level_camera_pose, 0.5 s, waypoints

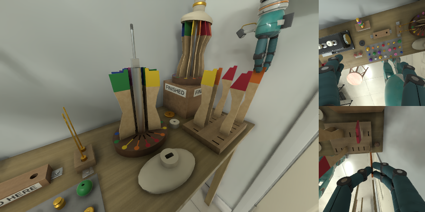R 340 46 379, 13 99 -8, 80 -6 59, 0, tips 0 -8 145, 12 9 146, -12 8 147. L -380 -72 24, 0 100 1, 95 0 33, 126, tips 0 75 145, 12 -74 147, -12 -74 147. Base. Head -19 27. Camera 1054, 0 45 89, 100 0 0
R585512345513599492580494559000t500500500i500500500m500500500 L405482256500600501595500533126t500500500i500500500m500500500 B500500500 E500500

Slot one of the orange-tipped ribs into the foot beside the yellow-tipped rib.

R585506345t500520488i500484492m500485492 E500499
